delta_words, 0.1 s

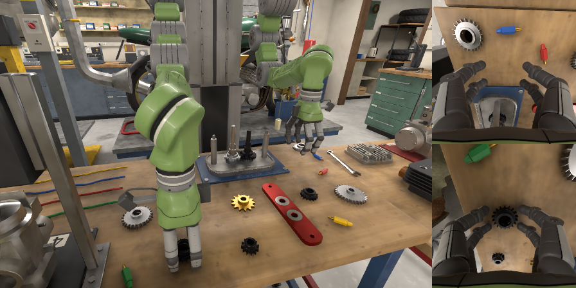R -61 348 278, 0 100 0, -23 1 97, 49, tips 18 -32 147, 18 33 147, -18 33 147, -18 -32 147. L 278 305 630, 0 100 0, 25 0 -97, 63, tips 18 39 147, 18 -39 147, -18 -39 147, -18 39 147. Base. Camera 363, 0 43 90, 100 0 0

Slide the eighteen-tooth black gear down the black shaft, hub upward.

R down 3 away 1 tipaway 0 close 1t500499500i500499500m500500500r500500500 L right 0 open 1t500500500i500500499m500500499r500500499 B500500500
